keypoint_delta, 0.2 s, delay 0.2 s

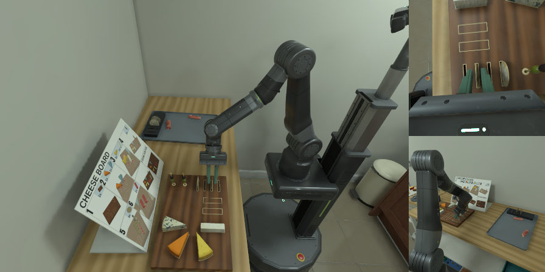R 48 725 594, -1 86 -51, -100 0 2, 17. Base. Camera 782, 1 63 77, 100 -2 0

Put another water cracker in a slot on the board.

R496461530497501500497501502
